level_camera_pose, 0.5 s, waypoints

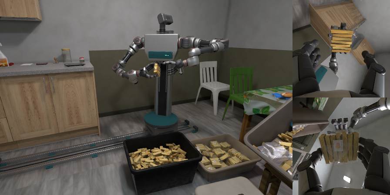R 84 264 1505, 93 -23 -28, 5 -69 72, 90, tips 0 -57 145, 23 50 147, 0 50 147, -23 50 146. L 178 241 1476, -92 28 28, -39 -68 -61, 114, tips 0 66 145, 23 -65 147, 0 -65 147, -23 -65 147. Base. Camera 1205, 0 33 94, 100 0 0
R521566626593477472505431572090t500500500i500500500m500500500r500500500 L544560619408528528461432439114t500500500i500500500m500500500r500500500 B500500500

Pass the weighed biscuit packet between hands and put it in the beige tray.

R526565625593474472503432573075t500510500i500496500m500495500r500495500 L540562621407526528462432437114
